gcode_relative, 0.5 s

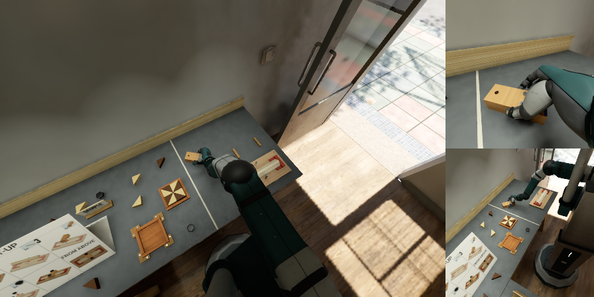R 147 691 35, -41 50 -76, 78 63 0, 30, tips 15 14 125, 15 74 126, 6 45 65. Base. Head 53 60. Camera -20 226 955, 30 39 -87, 79 -61 0

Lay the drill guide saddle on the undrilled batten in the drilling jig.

G91 G1 X0.1 Y0.2 Z21.4 A0.0 B0.0 C0.0 S14.0
M100 (thumb) 1.2 13.0 -5.1
M100 (index) 1.8 -12.0 -5.1
M100 (middle) 0.0 0.0 -2.3
